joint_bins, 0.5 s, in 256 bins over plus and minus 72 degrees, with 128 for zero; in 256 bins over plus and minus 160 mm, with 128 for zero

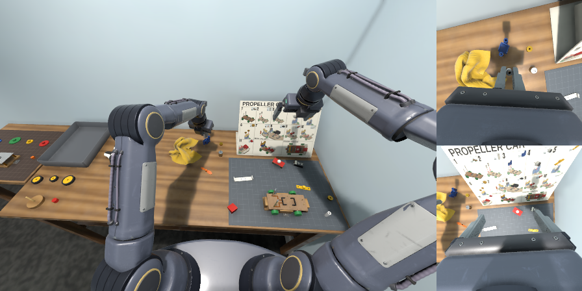R joints 24 23 42 80 -43 67 21, 568 -255 332, 40 0 -91, 0 -100 0, 110. L joints -17 53 -11 68 -12 44 -2, 660 104 133, 31 -8 -95, -30 -95 -1, 13. Torso joints 498. Base. Camera 52 3 728, 66 3 -75, 5 -100 0

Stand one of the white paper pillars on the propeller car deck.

128 128 128 128 128 128 128 255 111 115 136 149 124 129 124 24 128 128 128 128
